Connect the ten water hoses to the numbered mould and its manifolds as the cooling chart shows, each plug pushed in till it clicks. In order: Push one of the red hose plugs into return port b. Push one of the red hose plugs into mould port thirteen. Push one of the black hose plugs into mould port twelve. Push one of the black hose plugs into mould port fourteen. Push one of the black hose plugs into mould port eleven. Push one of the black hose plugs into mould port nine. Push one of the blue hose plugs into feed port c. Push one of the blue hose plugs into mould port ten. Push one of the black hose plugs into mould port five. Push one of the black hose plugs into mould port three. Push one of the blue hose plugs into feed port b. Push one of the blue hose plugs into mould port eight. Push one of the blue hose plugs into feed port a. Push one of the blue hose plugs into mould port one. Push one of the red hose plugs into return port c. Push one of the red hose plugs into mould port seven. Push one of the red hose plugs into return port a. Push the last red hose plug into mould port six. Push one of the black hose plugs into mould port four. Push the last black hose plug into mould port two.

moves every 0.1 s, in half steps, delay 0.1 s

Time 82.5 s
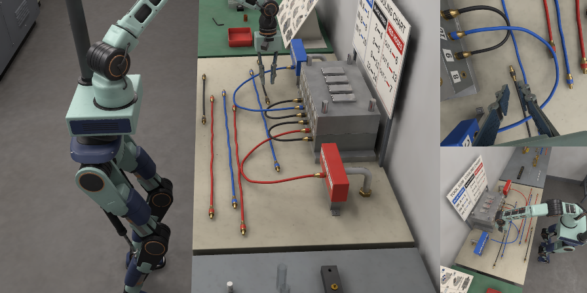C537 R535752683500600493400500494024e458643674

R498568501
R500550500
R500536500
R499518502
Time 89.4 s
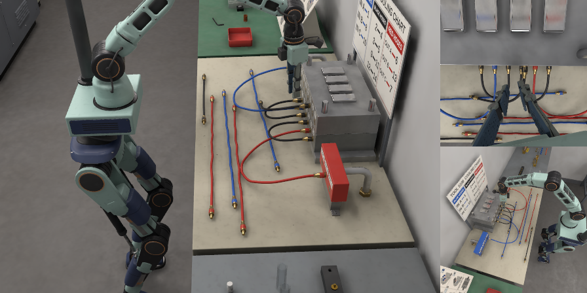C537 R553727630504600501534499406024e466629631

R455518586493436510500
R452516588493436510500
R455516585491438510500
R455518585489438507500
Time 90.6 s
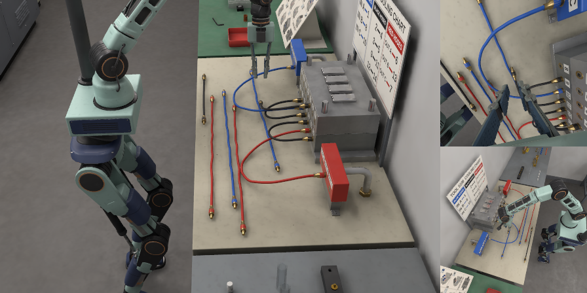C537 R528735673499598482600500495024e459627650

R500524479e504504501
R500552458499498502500
R499574456
R500578465
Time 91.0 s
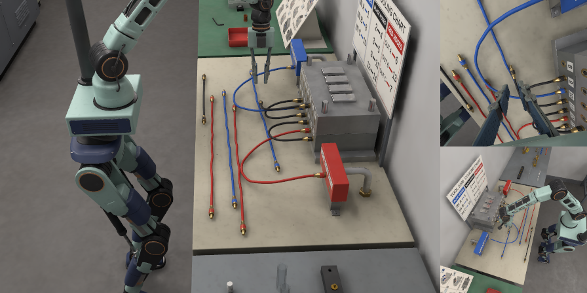C537 R528743668499598482600500495024e461629649

R500574479
R499564489
R499552496
R501536498
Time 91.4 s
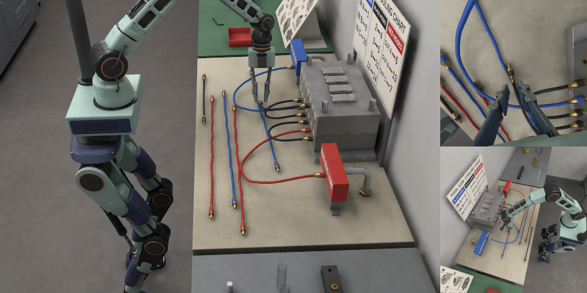C537 R528759664498598482600501495024e467635650

R500516500
hold
hold
hold
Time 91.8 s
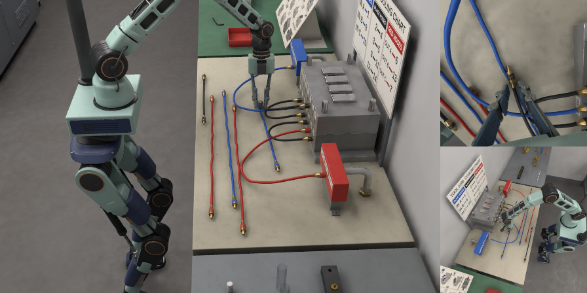C537 R528762664499598482600500495024e467636650

R500500500502500501476
hold
hold
hold
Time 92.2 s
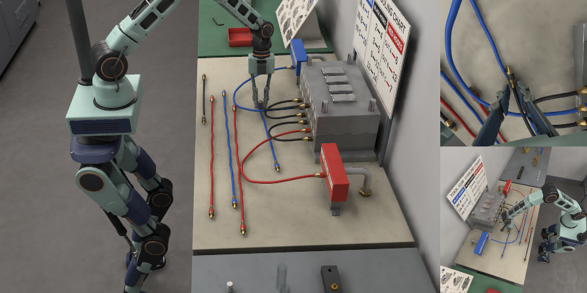C537 R528762664499599483600501495016e467636650

hold
hold
R500496500
R500472500501504498500
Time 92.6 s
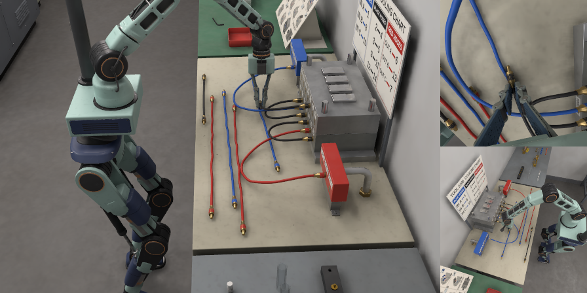C537 R528762664498598483600501495009e467636650

R500444500501510498500
R504422495502524499500
R507416490506538500500
R512434483511548497500
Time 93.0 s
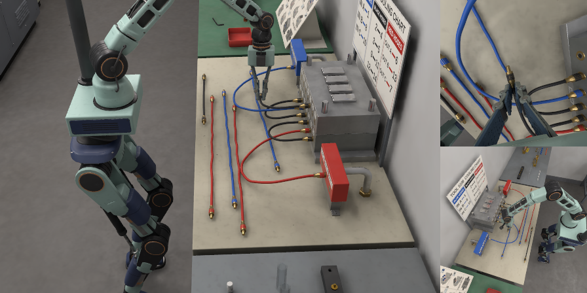C537 R529749663498599485598499482009e462629646

R513458479514554496500
R515472478514556494500
R515476478513556491500
R515478478511554491500
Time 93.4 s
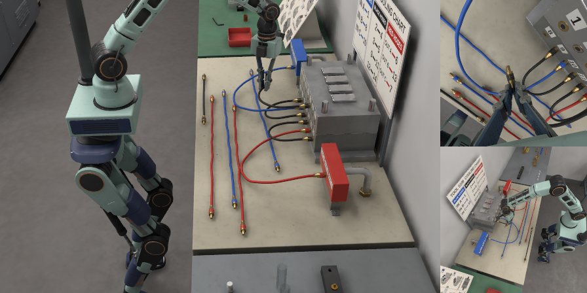C537 R531740659497600495586500449009e460626642

R515478479512554489500
R517478480510556488500
R513478477508556488500
R517478478507554485500
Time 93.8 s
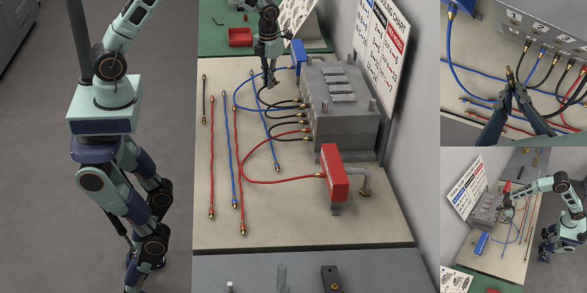C537 R535735655504600503557500418009e457622639

R520482477505554485500
R528494477502552486500
R538510478501546490500e508510523
R541522483500534494500
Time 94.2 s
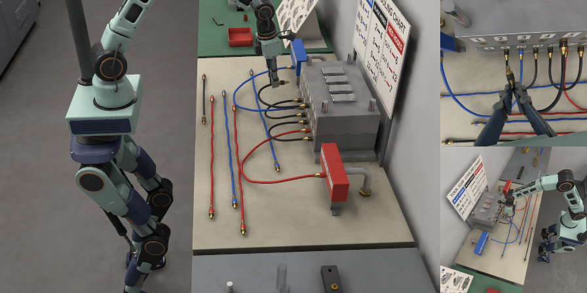C537 R541732649517598502514500401009e454620641

R535528490499518496500
R520518496499508498500
R507506498
hold
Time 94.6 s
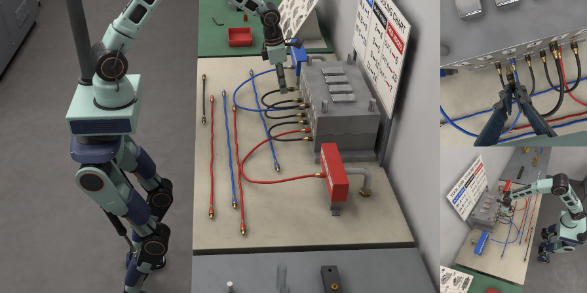C537 R547737647519598500501499400009e458624643

hold
hold
R512500489502500499500
R523500480
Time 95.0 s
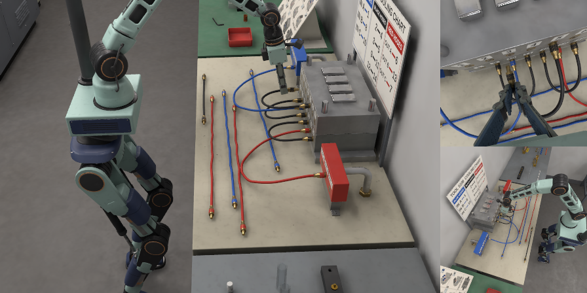C537 R547737647520598500501500400009e458624643

R524500482
R519500491
R518500497
R517500499
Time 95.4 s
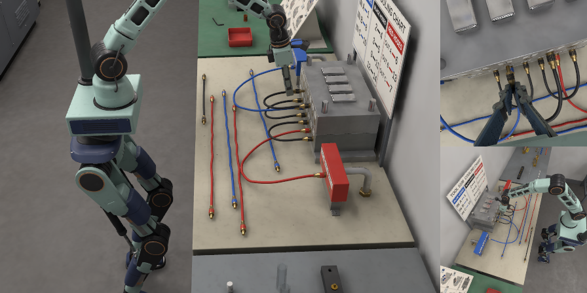C537 R553737644520598501501501400009e461627641

R519500500501500498500
R521498498
R528498498499500496500
R530496499
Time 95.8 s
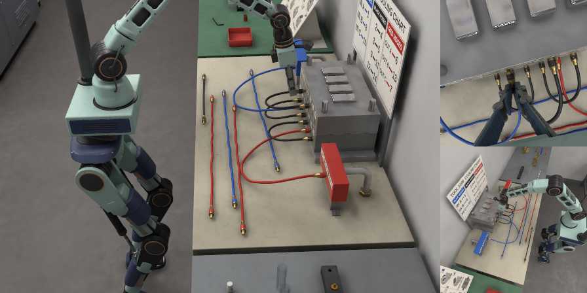C537 R555737644519598501501501400009e463628641

R536494499
R538496499500500494500
R532496499
R528496498
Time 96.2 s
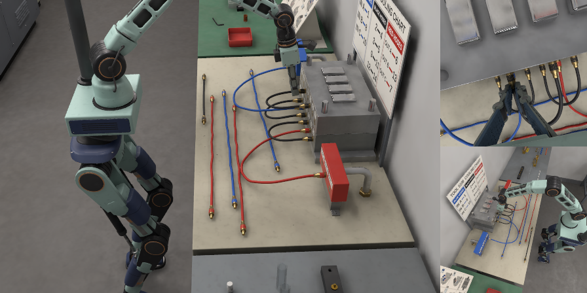C537 R557737644518598501501500400009e466631641

R511498499
R496500499500500494500
R492500500
hold
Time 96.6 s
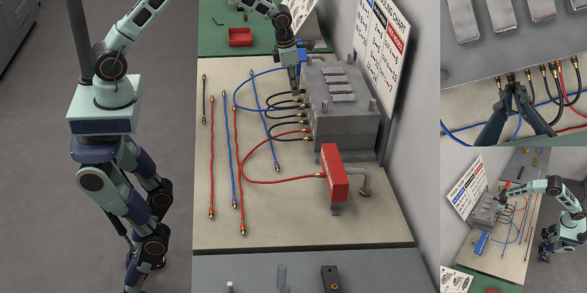C537 R557737644521598501501501400009e464629641

hold
R496498499499500502515
R500498500
R500496500
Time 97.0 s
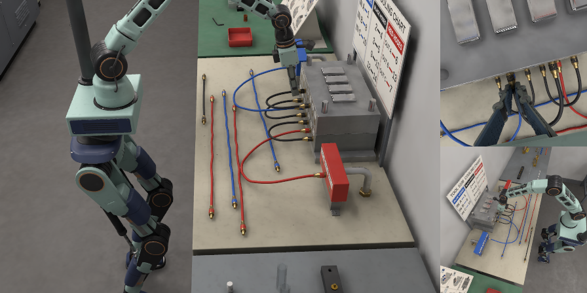C537 R557737644520598501501500400015e464629641

R499490502500498500500
R489466507500486500500
R476446516499470502500
R447458536499452504500
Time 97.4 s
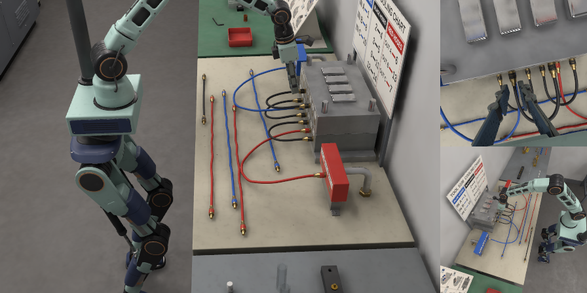C537 R554730646520598503513500401024e460625639

R420488557498440506500
R404508567496434507500
R399516569496432507500
R399518569496432507500
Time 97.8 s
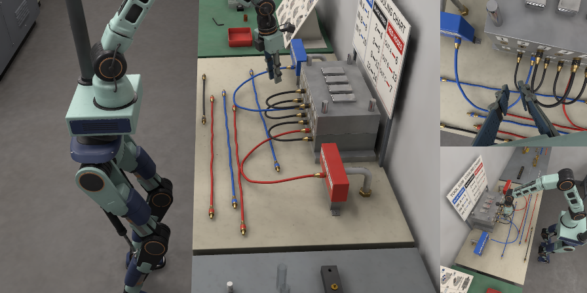C537 R534730659514599509558499419024e450617637

R399518571496432507500
R399520569496434507500
R401520570494434506500
R404518569494434505500
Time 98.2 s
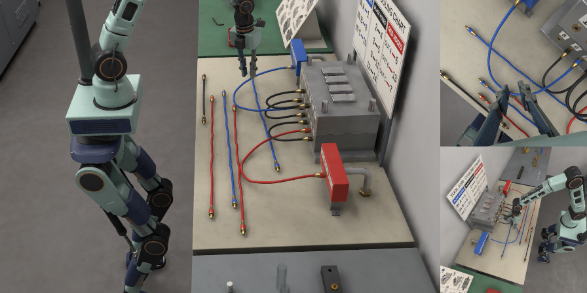C537 R511734674505599509591499458024e443613638

R407518565494436505500
R418514554494446505500
R439510542495460503500
R468506522498480501500
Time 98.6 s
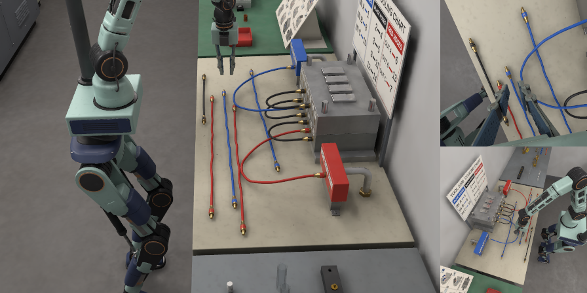C537 R494737686501600506600499498024e439611640

R489502507
R500500500502500501500
hold
hold
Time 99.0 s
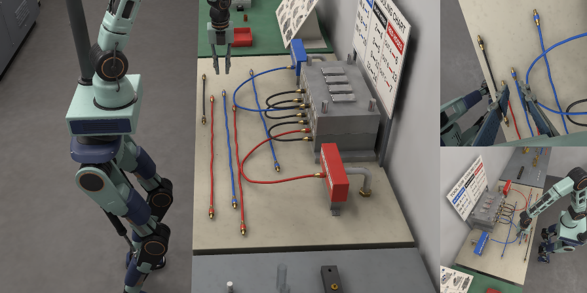C537 R492737686500600506600500501024e438611641

R504528495e513510512
R505556489499498502500
R505576489
R505582491
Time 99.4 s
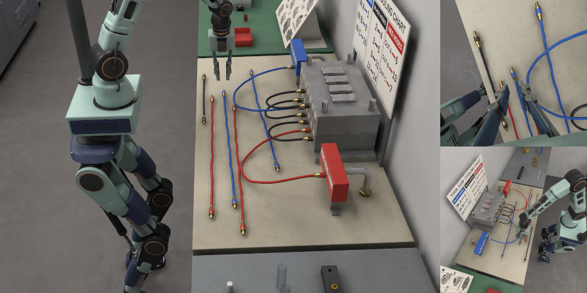C537 R493748685499600506600501502024e444615644

R502578492
R501568496
R501552498
R498536499
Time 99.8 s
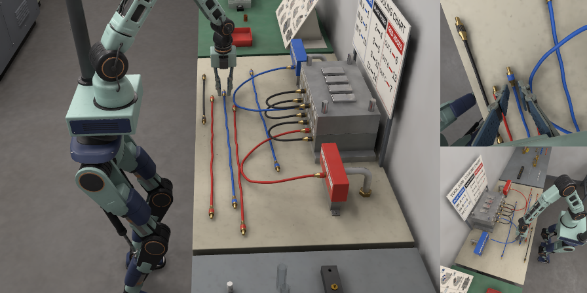C537 R494762684499600506600501502024e452621647

R500516500
R500504500
hold
hold
R501502498502498499500
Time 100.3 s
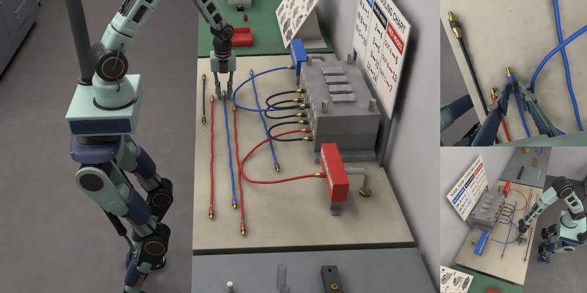C537 R493765684499600506600501501024e454623648

R501502496
hold
hold
hold
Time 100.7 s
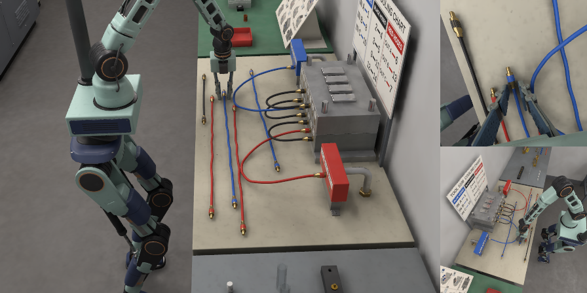C537 R493765684500600507600500502024e454623647

R501502498500500500476
hold
hold
R500502500
hold
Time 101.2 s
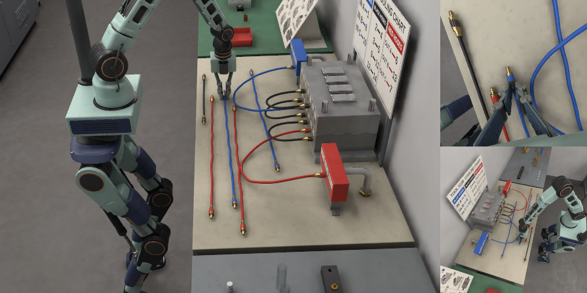C537 R494765683500600508600500502010e454623647

hold
R500486500500502500500
R500458500500506500500
R508430507500518500500
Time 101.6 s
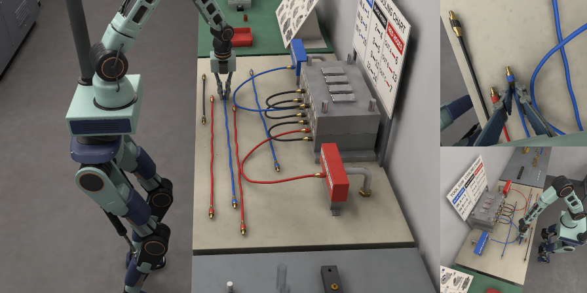C537 R494763683500600507600500501009e452620646

R523416520499532502500
R541428536500546506500
R557456547501554509500
R568480552503558509500
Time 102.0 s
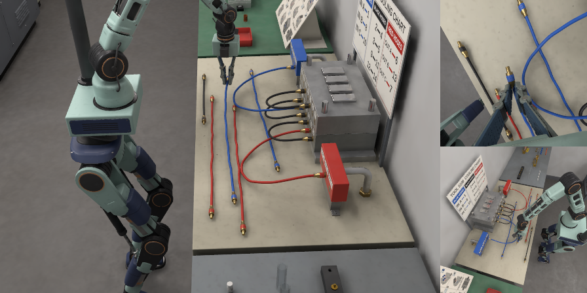C537 R500747689499600508596503473009e448619648

R569488555506558508500
R569488555508560507500
R567488554510560507500
R567488554510558507500
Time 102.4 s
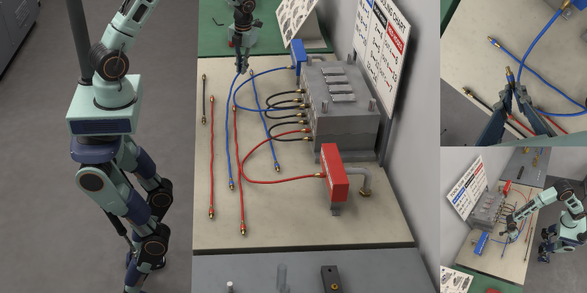C537 R515744701496599512574511434009e456627655

R567488554511558505500
R567488554511560504500e520538531
R566488556510560501500
R570498553507556498500
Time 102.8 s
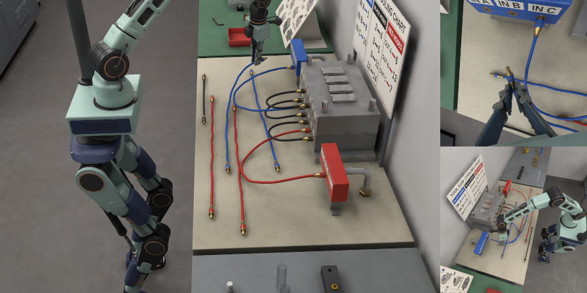C537 R530741714498598521537520409009e461637662

R574512546505552497500
R567524535502540499500
R552532520502524499500
R532526510503512497500
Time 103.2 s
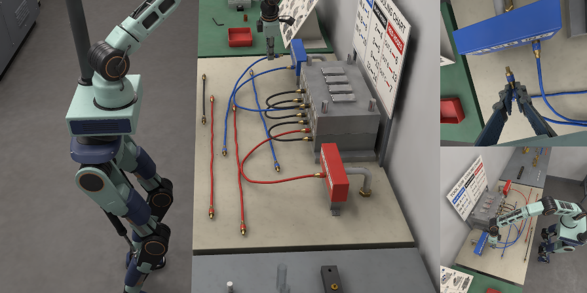C537 R544744723505597522504521402009e467650668

hold
R502500499
hold
hold
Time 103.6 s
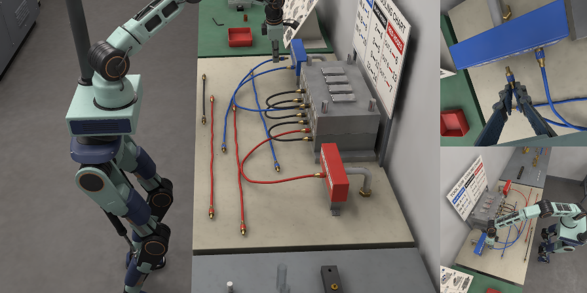C537 R547747724507597523501523403009e468651669

R509502490498500506500
R518502483499500510500
R521506486500500508500
R516502495
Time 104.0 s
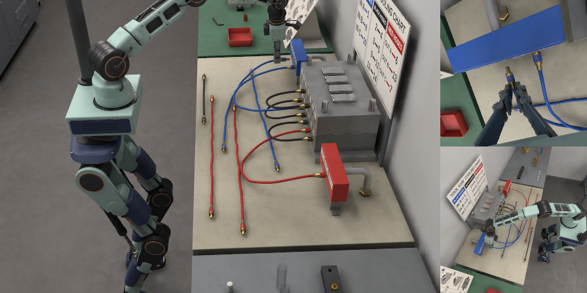C537 R550747721503598522500522402009e472658667

R515500498
R515500498
R511500499
hold
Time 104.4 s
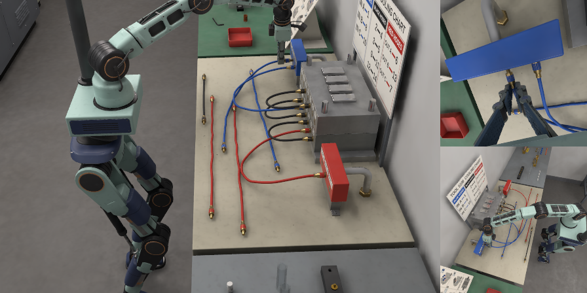C537 R552747721502598522501522402009e474661667

hold
R513500498501500498500
R521500498501500496500
R529498501
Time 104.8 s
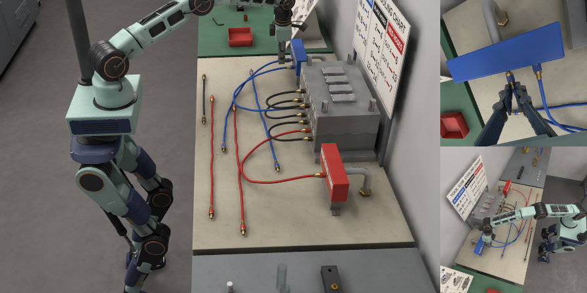C537 R553747721502597522501522402009e475662667

R532496499499502496500
R538496499500502494500
R540496498
hold
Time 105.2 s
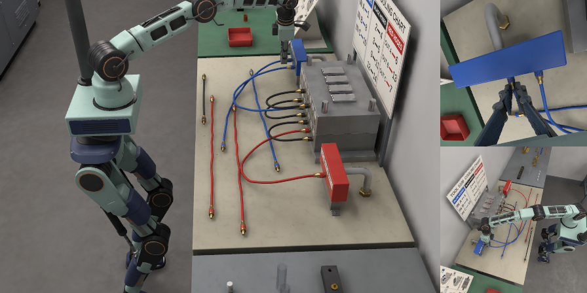C537 R556747721501598522501522402009e478671666

R530498499
R515500498
R499502498502500492500
R494502498501500496500
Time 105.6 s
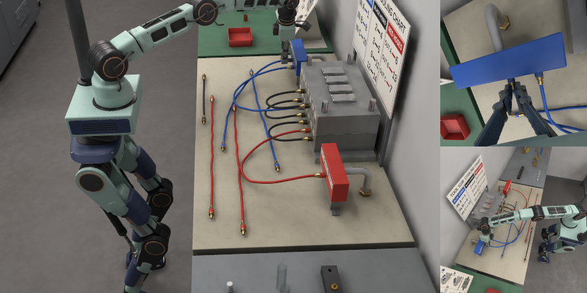C537 R556747721502598522501522402009e477669666

hold
hold
R501500498498500499514
R502498499
